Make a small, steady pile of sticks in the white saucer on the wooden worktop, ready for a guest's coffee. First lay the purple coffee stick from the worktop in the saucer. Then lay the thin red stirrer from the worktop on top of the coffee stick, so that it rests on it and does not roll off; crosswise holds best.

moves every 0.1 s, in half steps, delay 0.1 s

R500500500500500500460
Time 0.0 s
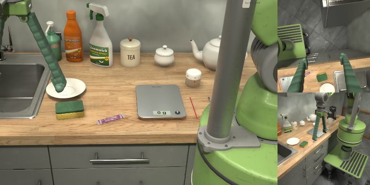C532 R433612430500600500400500496140e523495423

R505506507500506500460
R514516518500514500460
R525528531500522500500
R534538540500528500500
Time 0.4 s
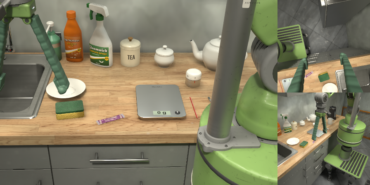C532 R436615434500600500400500505138e524494425

R543548551500532500460
R549554557500532500460
R552558561500532500460
R552558561502532500460
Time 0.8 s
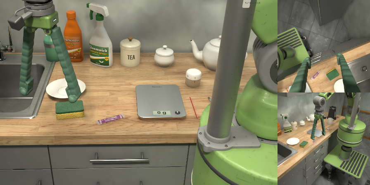C532 R446627446500600499404500529106e527493430

R550558561502532498460
R552556561502532498460
R552558563502534500460
R552558561502534500460
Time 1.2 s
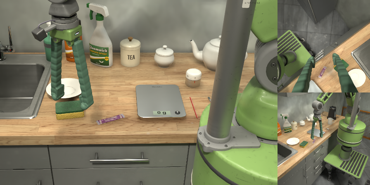C532 R458639459500600500415500552070e527494437

R552558561500532500460
R552558561500532498460
R552558561502532498460
R552558561502532500500
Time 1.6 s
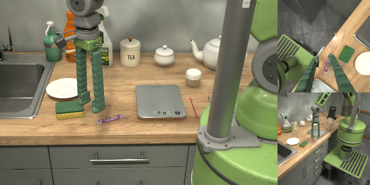C532 R469652473500600499430501571034e526497446

R549554557502532500500
R543548551502532498500
R532538539502530498500
R523526530502524500500
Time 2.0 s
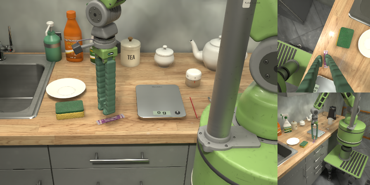C532 R478663484500600499449501586012e525501455

R514514519502516500500
R507506507
hold
hold
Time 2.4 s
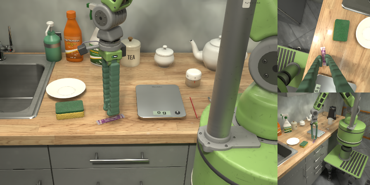C532 R480665486500600499455500590012e525502457

R500502500
R500518500
R502532502502502500500
R502538502
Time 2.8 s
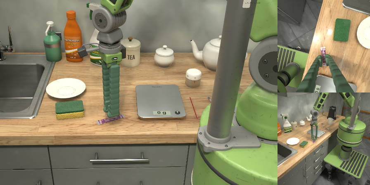C532 R481668486500600500456500590012e523504458

R504536500500502500500
R502528502500502500500
R500518502
R502516500
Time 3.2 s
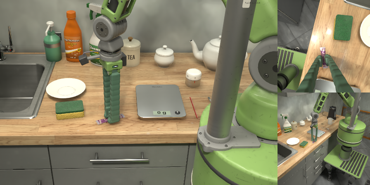C532 R481673487499600501457499590011e521507459

hold
hold
hold
hold
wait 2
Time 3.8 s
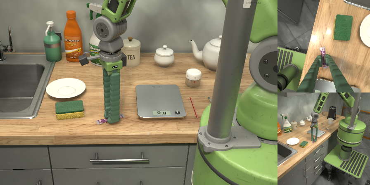C532 R481673487499600501457499590011e521507459

hold
hold
hold
hold
R493508491498486500500
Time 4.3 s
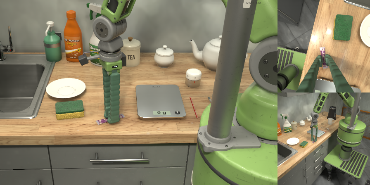C532 R481673487500600501457499590011e521507460

R483502484498474500500
R476502480500466500500
R474502477500464500500
R474502477500462500500
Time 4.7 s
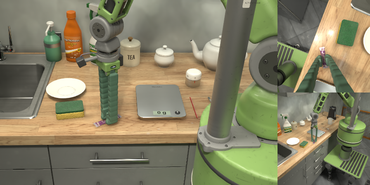C532 R477673484500600500441500580012e519507457

R472502479500462500500
R472502479500462500500
R472502479498462500500
R472502479498462500500
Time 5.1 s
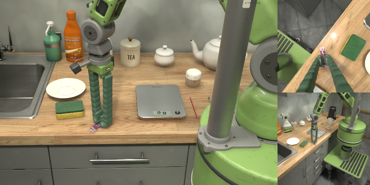C532 R472673480501600501421500561011e516509454

R470502479500462502500
R468502479500462502500
R466502479500464502500
R466502479498462502500
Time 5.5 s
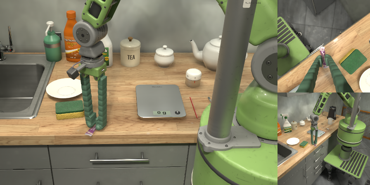C532 R467673476501600501407501538010e513510452

R466502477498462502500
R466502477500462502500
R466502477500462502500
R466502479498466502500
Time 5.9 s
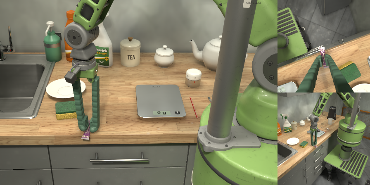C532 R462673472501600501401501511009e511511449

R470502481498474502500
R477502486500484502500
hold
hold
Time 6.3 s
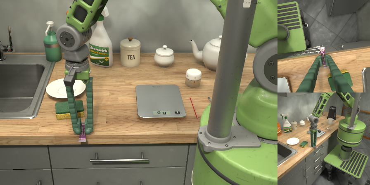C532 R458673470501600501400501496009e509512447

hold
R494502495498498502500
hold
hold
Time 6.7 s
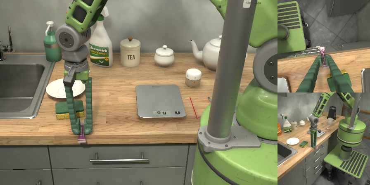C532 R458673469501600501400501496010e509512448

hold
hold
hold
hold
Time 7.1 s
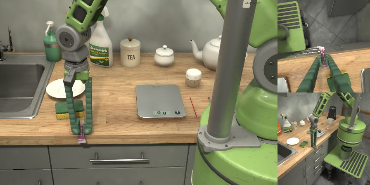C532 R458673469500600501400500495011e509512448

hold
R496494498500500500520
R496486498
R497482494
R501486488498498500500
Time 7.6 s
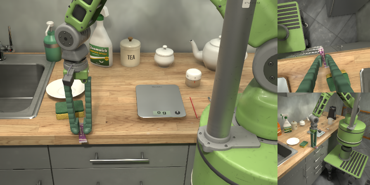C532 R457671469500600501400500496015e510510447

R504494478498496500500
R505498468
R508502461500498500500
R508508461500498500500
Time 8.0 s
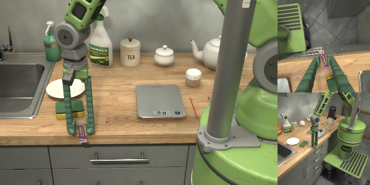C532 R458670463500600500400500494031e511509443

R505518472500496500500
R501524488
R500522496
R498516500500498500491
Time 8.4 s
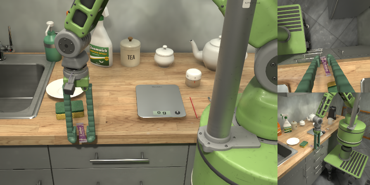C532 R459674458500600501400500492031e509510442

R500508500
R500504502500500500488
R500500504
R500500504500500500490
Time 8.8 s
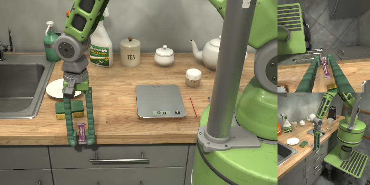C532 R459675458500600501400501491021e508511442

hold
R500500502
hold
hold
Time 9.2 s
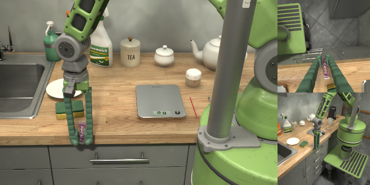C532 R459675459500600501400501491015e508511442

hold
hold
hold
hold
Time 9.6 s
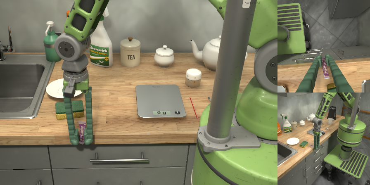C532 R459675459500600501400501491015e508511442

R500488500
R500472502
R499456508500502502500
R494446518500504502500
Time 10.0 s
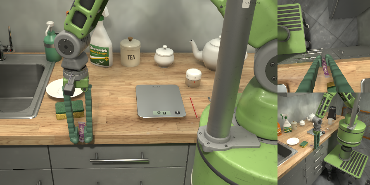C532 R459671459500600501400500491015e511508442

R486444539498512504500
R476448560497522506500
R466462577499526506500
R453478588499524506500
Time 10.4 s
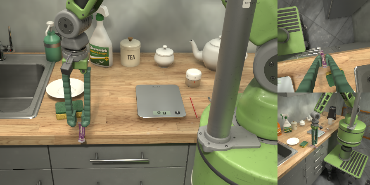C532 R455660469496600500400496503015e516504446

R447494591499524506500
R444500595499526506500
R445500593499526508500
R445500591499524508500
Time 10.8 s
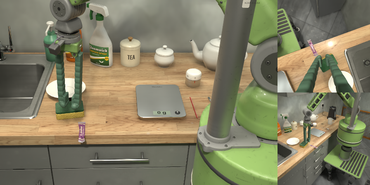C532 R444658489492600499403493522015e513513457

R445500593499524508500
R445502593499526508500
R447504589499526508500
R452508582499524510500
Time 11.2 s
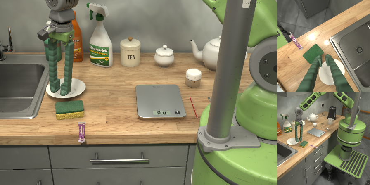C532 R432658509488599499409489540015e509525467

R459516570499524510500
R466520557499524508500
R474522542499520508500
R483518528499516506500
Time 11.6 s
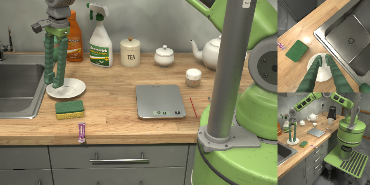C532 R424661524483598499418486556015e506535474

R492510515500510504500
hold
hold
hold
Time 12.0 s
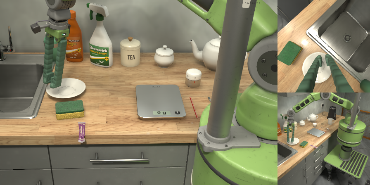C532 R422663527481598500422485561015e506537476

R503484494502494500513
R510470485502488496500
R524470462503482494500
R536484439503478494500
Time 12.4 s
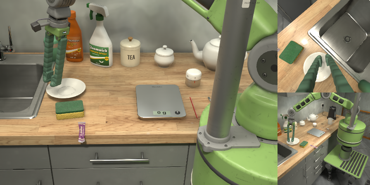C532 R423659524482598500418485555016e508532473

R548492422505476494500
R555496413505476492500
R557500409503476492500
R555502409501476490500
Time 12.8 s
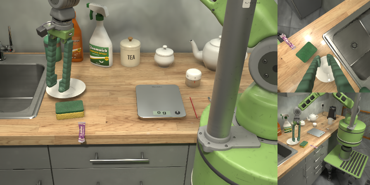C532 R434658507485599501409486540028e512517463

R557500409501478490500
R555500409501478492500
R555500409501476492500
R555502409499476492500
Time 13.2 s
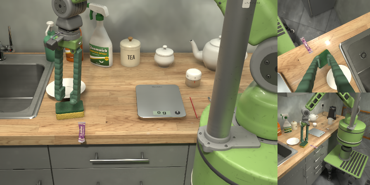C532 R446658487490600501403490523028e516507452

R553506409499476492500
R549510410499476492500
R536520423499476490500
R520530440499478492500
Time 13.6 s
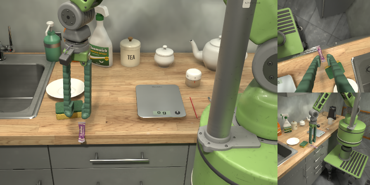C532 R457660467495600501400495505028e517503443

R508532459499482494500
R505524474499486494500
R501512486498492496500
hold
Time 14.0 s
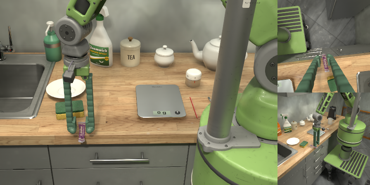C532 R459665459500600500400500492028e513505441

hold
hold
R500512498
R500524496
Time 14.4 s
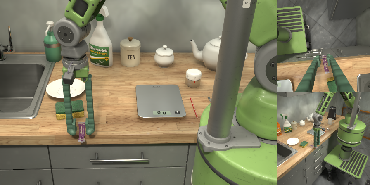C532 R459666459500600500400500492028e513506441

R502534496
R500538498
R500534498
R500524500500500502492
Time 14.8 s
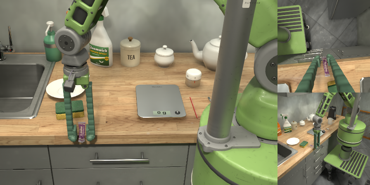C532 R459673458501600500400500492028e509510442

hold
R500504502500500500488
hold
R500500502500498500485
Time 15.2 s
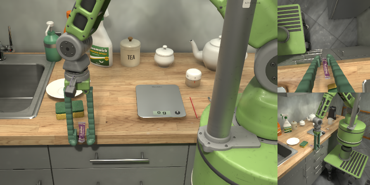C532 R459675459500600500400500492026e508511443

R500498504
hold
hold
hold
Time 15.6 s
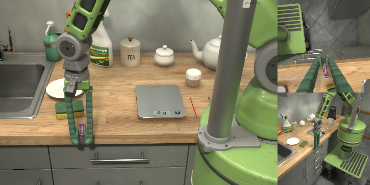C532 R459675459500600500400500491013e508511443

hold
hold
hold
R502488500
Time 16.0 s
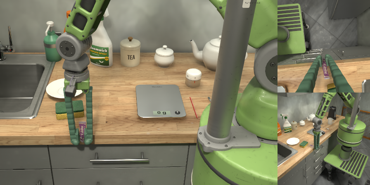C532 R459675459500600500400500491013e508511443

R502476500
R500470500
R500472500
R500482500
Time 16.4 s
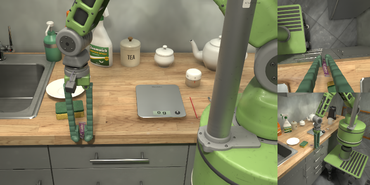C532 R459670459499600500400499491013e511508442

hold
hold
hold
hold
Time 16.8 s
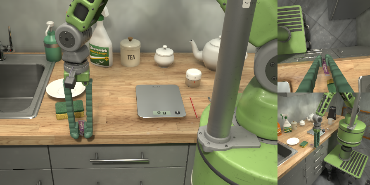C532 R459669459500600500400500491013e512507442

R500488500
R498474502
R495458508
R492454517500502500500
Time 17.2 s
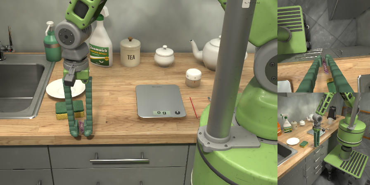C532 R459665459500600500400500491013e515504441

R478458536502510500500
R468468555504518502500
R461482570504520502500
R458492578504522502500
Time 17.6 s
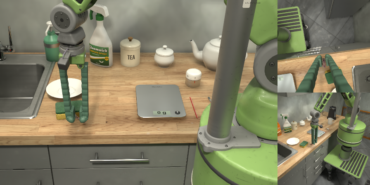C532 R454657469498600501400498500013e516504445

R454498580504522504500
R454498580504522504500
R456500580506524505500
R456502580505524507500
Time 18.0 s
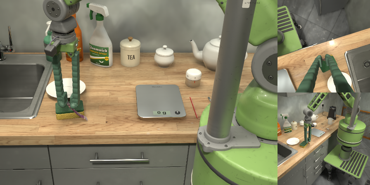C532 R444656486497600503401496517013e512511453

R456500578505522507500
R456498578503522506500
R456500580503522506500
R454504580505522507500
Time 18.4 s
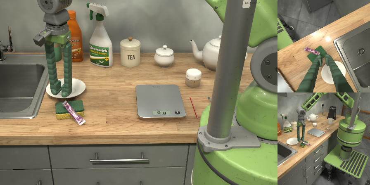C532 R435656503494600506406493534013e508520460

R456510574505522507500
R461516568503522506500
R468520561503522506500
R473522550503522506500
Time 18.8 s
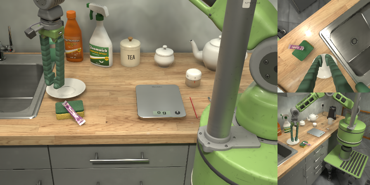C532 R426658519492599509413489549013e504532468

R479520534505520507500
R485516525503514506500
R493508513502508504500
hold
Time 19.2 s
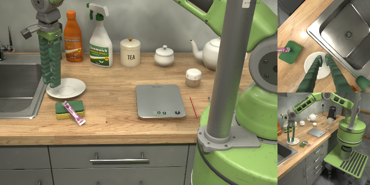C532 R422662526490599512421485559013e502537470

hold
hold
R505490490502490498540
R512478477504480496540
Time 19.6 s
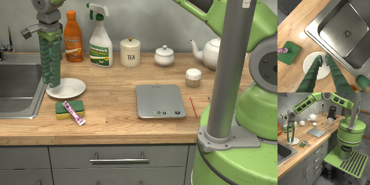C532 R422662526490599512421485559013e503536469

R524468460507472495540
R534470445507466493540
R541478430507464493540
R548486418507464491540
